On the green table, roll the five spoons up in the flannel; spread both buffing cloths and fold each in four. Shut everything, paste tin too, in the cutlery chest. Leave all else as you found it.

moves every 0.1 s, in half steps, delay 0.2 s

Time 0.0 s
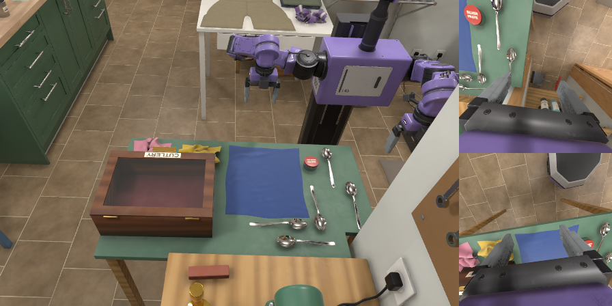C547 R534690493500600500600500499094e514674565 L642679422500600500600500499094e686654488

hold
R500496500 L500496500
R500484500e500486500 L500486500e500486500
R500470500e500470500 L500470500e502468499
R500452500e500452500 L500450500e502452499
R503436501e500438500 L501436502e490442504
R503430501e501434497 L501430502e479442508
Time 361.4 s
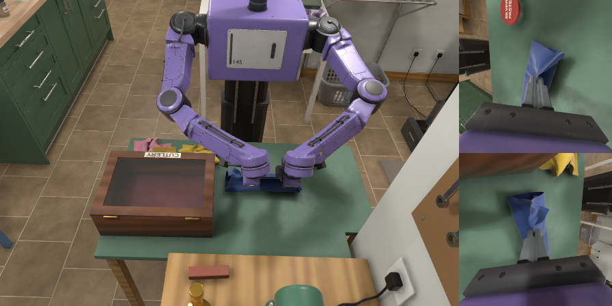C547 R522717422500588547500453588002e461664453 L554717422500588547500547412002e612652454

R499512477503500501500 L500512478503500501500
R499512477503500501500 L500512478504500500500
R500512478e533502500 L499512479
R500512478503500501500 L499514477
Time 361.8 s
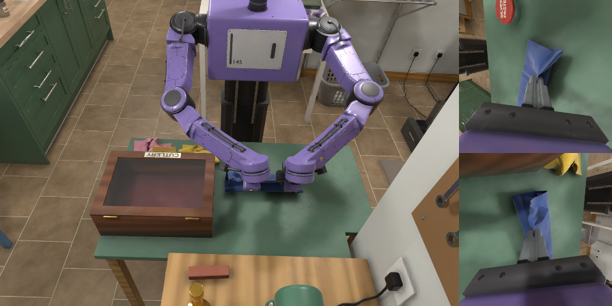C547 R523719419500587549500451587002e465664453 L554719419500587549500549413002e609653452

R500514478 L499514477503500501500
R500514478 L499514477
R500514478502500499500 L500514478503500501500
R499514479 L500514481
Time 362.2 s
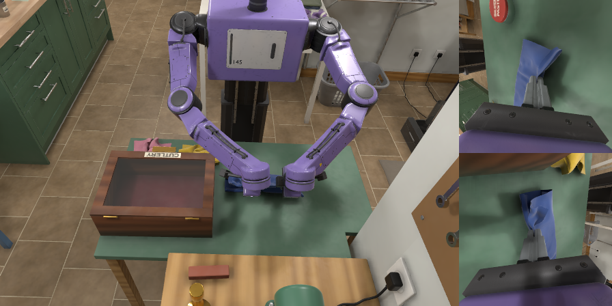C547 R523721416500586550500450586002e471663453 L554721415500586550500550414002e604654451

R500514481 L499514484
R498512485 L500512486
R500508488501500502500 L500508488502500499500
hold
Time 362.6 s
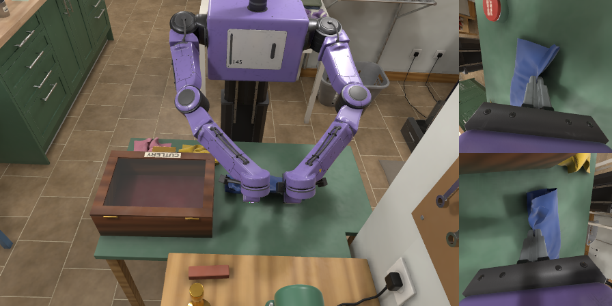C547 R523723412500586551500449586002e476662453 L554723412500586551499551414002e600655451

hold
hold
L500500500
hold
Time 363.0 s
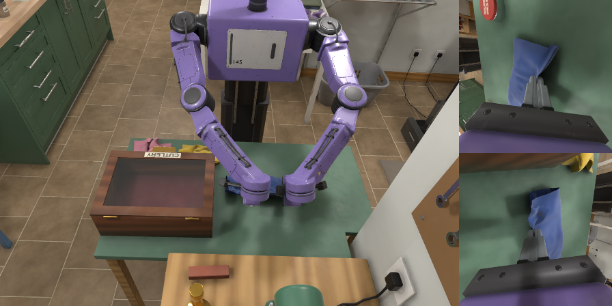C547 R523724411500586552501448586002e479661453 L554724411500585552500552415002e598655451

hold
R499504498497500499500 L501502497497500499500
R500506496494500499500 L500504496496500500500e505508504
R498510494492500498500 L500508493491500501500
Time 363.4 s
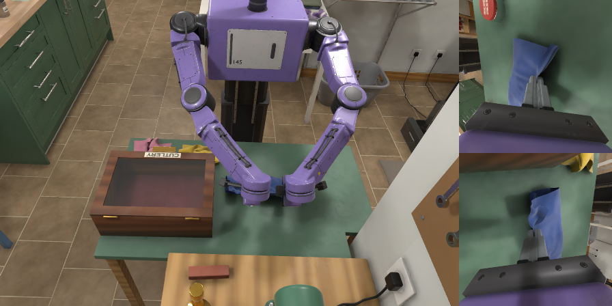C547 R523724411500586551501449586002e479661453 L554724411500585552500552415002e598655451

R500512493490500499500 L500512493488500500500
R500514493487500499500 L500514493486500500500
R500514496487500499500 L500516496487500499500
R500514496490500499500 L498516497488500500500
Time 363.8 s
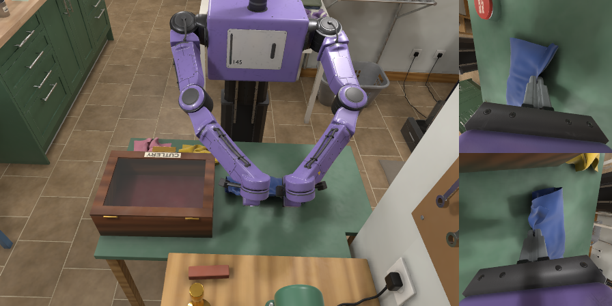C547 R522725410500588548500452588002e476662453 L554725410500588548500548412002e599656451

R499514498490500499500 L499514498491500501500
R500512500 L499512498493500500500
R500510500 L500508500
R500506500497500499500 L500506500496500500500
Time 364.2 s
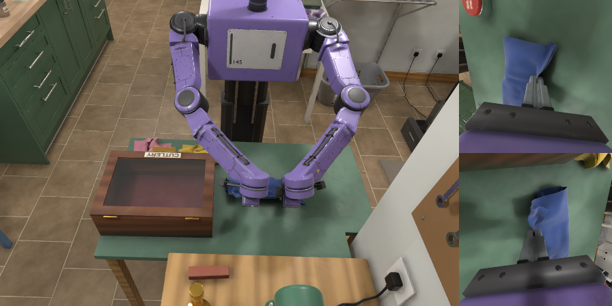C547 R522728410501591542500458591002e473664453 L553728409500591542500542409002e601657452

hold
hold
hold
hold
